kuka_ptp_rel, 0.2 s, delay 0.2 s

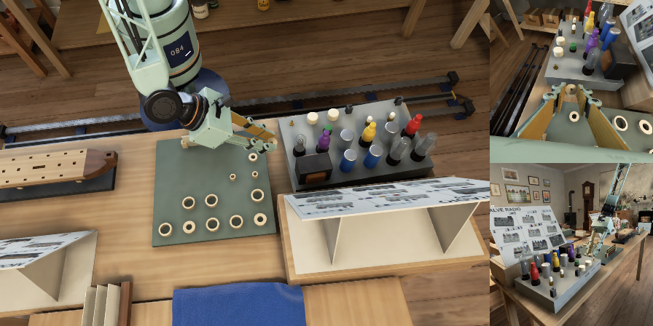R joints 28 42 120 80 45 -153, 746 -113 76, 41 57 -71, 80 -60 -2, 31. Torso joints 12. Base. Camera 1109 -458 880, -39 27 -88, 68 73 -8

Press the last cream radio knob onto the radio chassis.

PTP_REL {A1 -0.67, A2 1.12, A3 -7.69, A4 -13.52, A5 5.91, A6 12.90}
GRIP(0.0)
